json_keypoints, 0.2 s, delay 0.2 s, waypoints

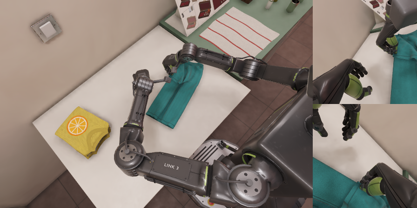R 592 -57 33, -12 -2 -99, 96 25 -12, 0, tips 15 39 125, 21 52 126, 4 49 126, -13 47 122, -27 49 109. L 599 106 88, 5 -4 -100, -86 50 -7, 36, tips 15 -22 124, 21 -72 125, 4 -72 125, -13 -73 121, -28 -75 109. Base. Camera 168 379 942, 34 -25 -91, -67 -74 -4
{"right": {"points": [605.6, -54.1, 151.8, 582.0, -59.3, 33.8, 601.2, -54.3, 31.5], "thumb": [15.5, 39.3, 125.4], "index": [21.2, 52.0, 126.1], "middle": [4.0, 49.0, 125.9], "ring": [-12.6, 46.9, 122.0], "little": [-27.2, 49.0, 109.3]}, "left": {"points": [592.8, 110.6, 208.1, 575.3, 119.3, 86.5, 623.4, 91.7, 90.3], "thumb": [15.2, -21.6, 124.4], "index": [21.0, -72.1, 125.3], "middle": [3.8, -72.4, 125.4], "ring": [-12.6, -72.7, 121.3], "little": [-27.7, -74.6, 109.4]}, "base": [0.0, 0.0, 0.000]}

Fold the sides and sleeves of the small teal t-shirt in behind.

{"right": {"points": [598.0, -57.0, 161.1, 577.5, -61.3, 42.5, 596.8, -56.3, 40.7], "thumb": [16.5, 56.2, 119.5], "index": [19.9, 41.7, 122.7], "middle": [4.7, 44.8, 124.1], "ring": [-12.5, 47.3, 121.9], "little": [-27.1, 49.6, 109.3]}, "left": {"points": [592.5, 111.6, 207.6, 575.0, 120.3, 86.0, 623.0, 92.7, 89.8], "thumb": [15.3, -21.8, 124.4], "index": [21.0, -71.7, 125.4], "middle": [3.9, -71.7, 125.4], "ring": [-12.5, -71.8, 121.3], "little": [-27.6, -74.0, 109.4]}, "base": [-0.1, 0.0, 0.000]}
